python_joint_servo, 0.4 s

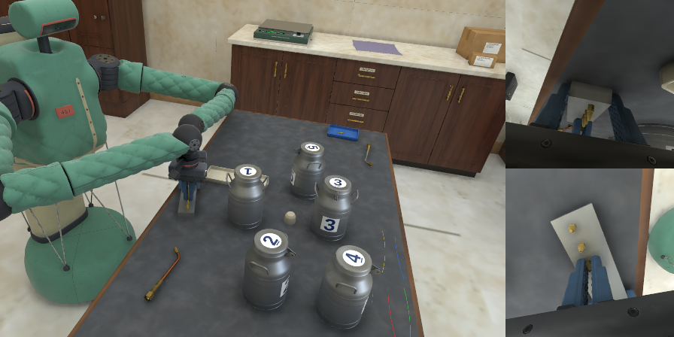R joints 91 38 -86 104 -89 94 135, 765 -109 836, 0 0 -100, -93 -36 0, 7. L joints 77 38 -78 118 -111 63 -158, 719 -41 819, 32 -53 -79, 86 51 0, 50. Torso joints 464. Base. Camera 1340 -890 1563, -35 77 -54, 89 45 7
right.servo_j([1.580, 0.666, -1.510, 1.815, -1.553, 1.633, 2.349])
right.gripper.move(0.007)
left.servo_j([1.343, 0.661, -1.355, 2.060, -1.935, 1.096, -2.766])
left.gripper.move(0.050)
torso.move(0.464)
base.move(0.000, 0.000, 0.000)

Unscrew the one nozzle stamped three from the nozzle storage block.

right.servo_j([1.569, 0.667, -1.496, 1.816, -1.565, 1.639, 1.579])
right.gripper.move(0.000)
left.servo_j([1.344, 0.661, -1.356, 2.059, -1.935, 1.096, -2.767])
left.gripper.move(0.040)
